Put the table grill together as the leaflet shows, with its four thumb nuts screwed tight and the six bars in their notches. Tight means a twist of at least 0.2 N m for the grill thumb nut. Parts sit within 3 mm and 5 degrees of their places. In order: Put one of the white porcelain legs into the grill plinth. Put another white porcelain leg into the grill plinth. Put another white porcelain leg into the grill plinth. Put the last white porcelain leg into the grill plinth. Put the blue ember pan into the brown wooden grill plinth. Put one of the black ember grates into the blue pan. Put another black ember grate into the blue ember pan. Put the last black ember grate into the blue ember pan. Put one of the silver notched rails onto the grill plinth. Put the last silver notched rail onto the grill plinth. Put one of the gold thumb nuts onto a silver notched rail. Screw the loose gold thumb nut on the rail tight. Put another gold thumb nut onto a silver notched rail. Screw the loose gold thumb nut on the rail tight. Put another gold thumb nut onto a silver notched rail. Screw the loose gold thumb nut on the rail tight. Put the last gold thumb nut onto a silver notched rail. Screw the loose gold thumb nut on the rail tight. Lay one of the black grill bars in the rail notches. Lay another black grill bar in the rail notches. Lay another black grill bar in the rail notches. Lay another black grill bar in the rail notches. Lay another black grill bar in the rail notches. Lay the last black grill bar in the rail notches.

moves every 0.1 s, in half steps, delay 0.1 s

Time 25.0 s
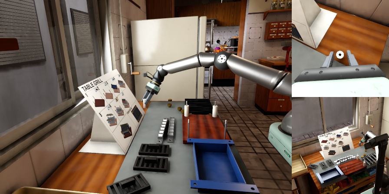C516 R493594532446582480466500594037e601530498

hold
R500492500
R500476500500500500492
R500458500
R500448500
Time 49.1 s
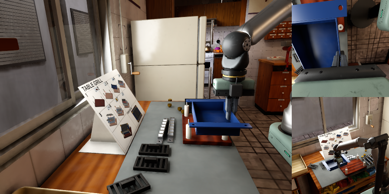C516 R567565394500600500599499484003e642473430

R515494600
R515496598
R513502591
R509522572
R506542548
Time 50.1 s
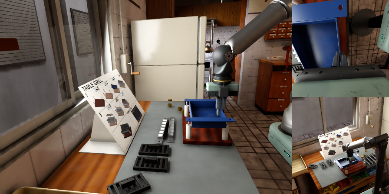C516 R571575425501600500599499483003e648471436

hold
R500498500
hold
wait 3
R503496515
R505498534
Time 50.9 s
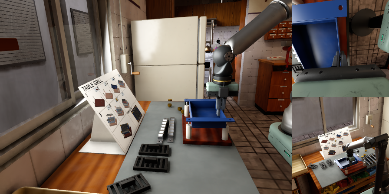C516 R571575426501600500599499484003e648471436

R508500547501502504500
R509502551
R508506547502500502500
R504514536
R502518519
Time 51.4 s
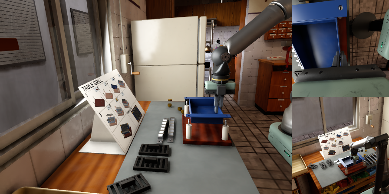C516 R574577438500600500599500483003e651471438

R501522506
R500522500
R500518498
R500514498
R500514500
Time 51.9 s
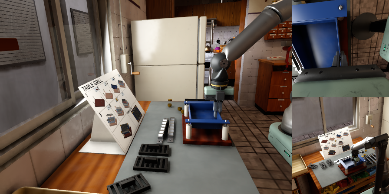C516 R574584439500600501599500483003e647471439

hold
hold
R500496500
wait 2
R500494500500500502500
R500492500
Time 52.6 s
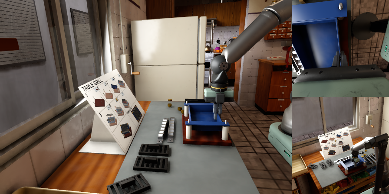C516 R574586439500600501599500483003e646472438

R500494500
R498498500500500502500
hold
R498498500
hold
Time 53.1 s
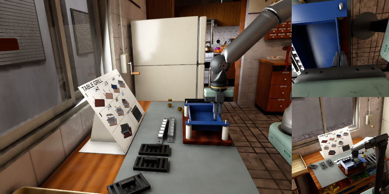C516 R574585439500600500599500483003e646472439

R500496500
R502496500
R504498501
R500498500
hold
R498496502
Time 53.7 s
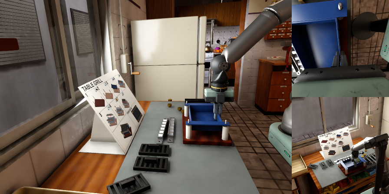C516 R574586439500600500599500483003e646472439

R500496502
hold
R500496498
hold
R498496498
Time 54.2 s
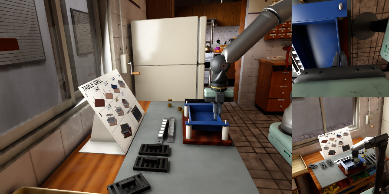C516 R574585439500600500599500483003e646472439

hold
R500496500
R500498502
R500498502
hold
hold
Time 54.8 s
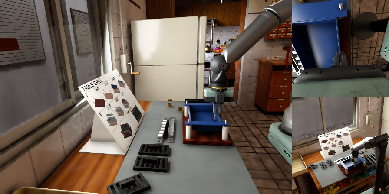C516 R574586439500600500599500483003e645472439

R500504500
R500510500
R500506500
hold
hold
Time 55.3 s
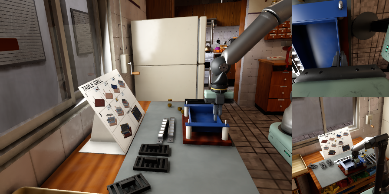C516 R574587439500600500599500483003e645472439

R500502500500500500523
hold
hold
hold
R500498500
R500480500
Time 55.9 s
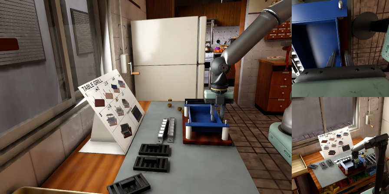C516 R574587439500600500599500483026e644472439

R500458500
R498432500
R495418497500496500500
R484432490498488500500
R465456482498478498500
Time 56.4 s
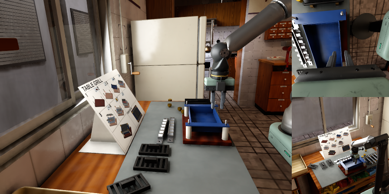C516 R573571439499600500599501485026e652470439

R441482471500464498500
R425496461502452500500
R417502457500448500500
R411502456500444500500
R411502456500444500500e418530500
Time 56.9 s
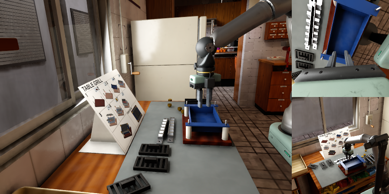C516 R554568429501600500597499526026e639473437

R412502454500444502500
R411502456500444502500
R412504452500444500500
R412504454500444500500
R411502456500444502500
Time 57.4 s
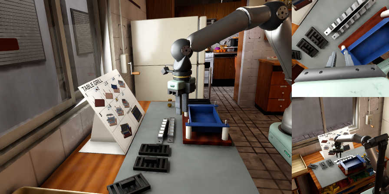C516 R529568417501600500569499573026e616484436

R412502454500444502500
R413504456500446502500
R424514463500452500500
R441526469500462500500
R462554479500476502500
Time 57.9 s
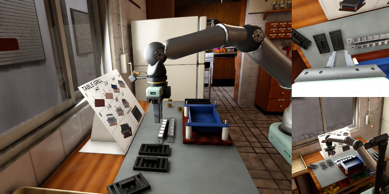C516 R507570405501600500525499597026e595503431

R482576490500488502500
R493568496
R498546500
R500522500
R500508502
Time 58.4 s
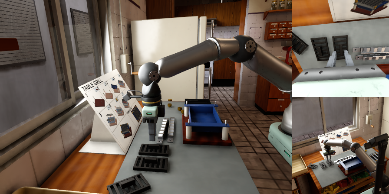C516 R503586403500600500517500599026e588512429

hold
hold
hold
R504520501
R505540503
R503544503
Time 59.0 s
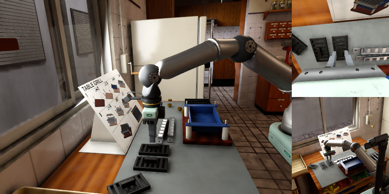C516 R503588403500600500517500599026e588512429

R502536502
R502520500
R500506500
hold
hold
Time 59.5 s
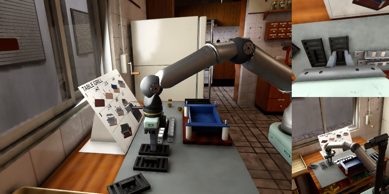C516 R504596404500600500517500599026e587513430

R500500500500500500482
hold
hold
hold
R500496500
R500482500
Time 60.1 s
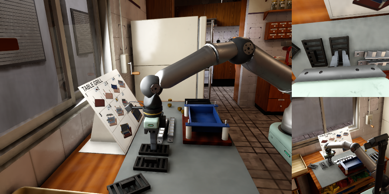C516 R504596404500600500517500599011e587513430

R500462500500500500490
R500440500
R500426498
R500428498
R500442500
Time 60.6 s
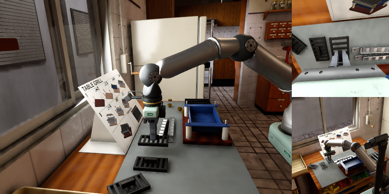C516 R504584404500600500517500599011e589510429

R500470502
hold
R500498500
hold
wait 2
R502478500
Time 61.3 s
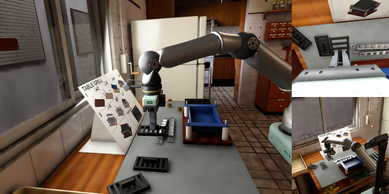C516 R504576403500600500517500599011e590509429

R507458504
R524444511
R545446520
R567462529
R586482536
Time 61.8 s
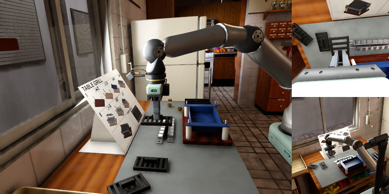C516 R509566406500600500517500599011e596501431

R594494539
R595496542e585436533
R593498541
R593498541
R594498537
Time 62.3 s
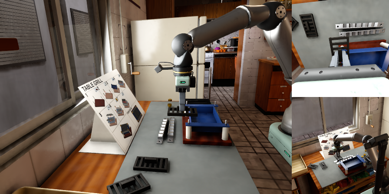C516 R534564417499600500517500599011e619482439

R592502539
R575518533
R552534524
R526540512
R509536504
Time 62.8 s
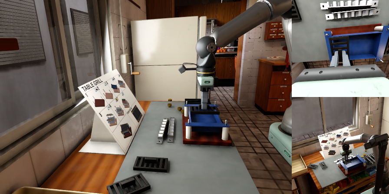C516 R556568426500600500517500599011e638474441

R500522500
hold
hold
hold
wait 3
R500510500
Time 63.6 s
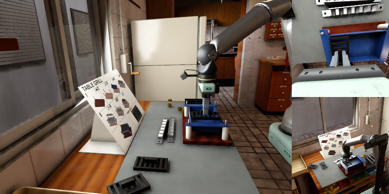C516 R557573426500600500517500599011e636474441

R500524500
R500538500
R500542500
R500536500
R500526500
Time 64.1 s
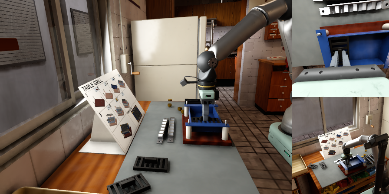C516 R557581426500600500517500599011e633476441

R502512500
hold
hold
hold
R500500500500500500515
hold
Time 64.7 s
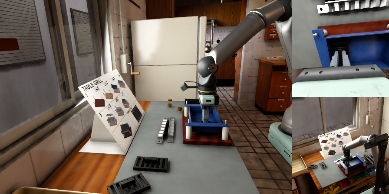C516 R557585426500600500517500599011e631476441

hold
hold
R500498500
R500480500
R500456500
R498428500
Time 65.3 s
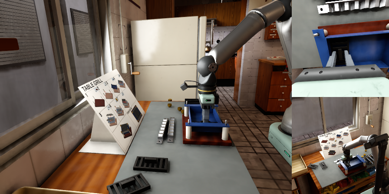C516 R557583426500600500517500599026e632476441

R493410496
R479422485
R462450469
R439484454
R423510440
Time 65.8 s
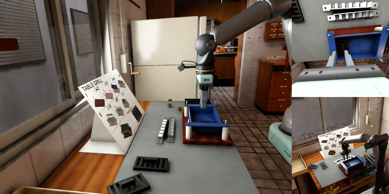C516 R552564423500600500517500599026e636474440

R416522436
R418524437
R418524437
R416524434
R416524436
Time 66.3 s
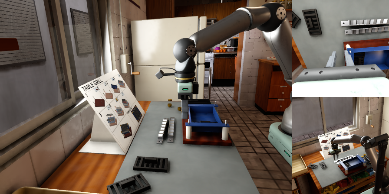C516 R530568406501600500517499599026e612487435

R418524437
R416524436
R417526439
R432536448
R449546460
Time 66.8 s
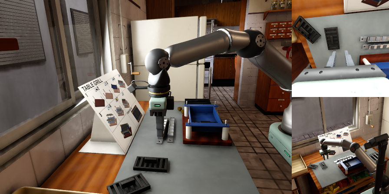C516 R507575388501600500517499599026e590510422

R472548477
R490544492
R498524500
hold
hold
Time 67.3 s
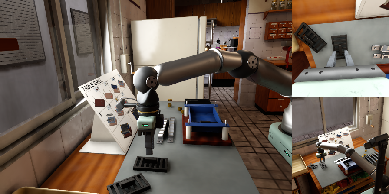C516 R500586382500600500517500599026e583524416

hold
hold
R500512500
R500524502
R500534502
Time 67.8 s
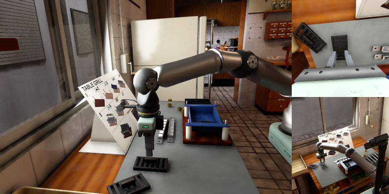C516 R500588383500600500517500599026e583524416

R500538502
R500534500
R500522500
R500510500
R500504500
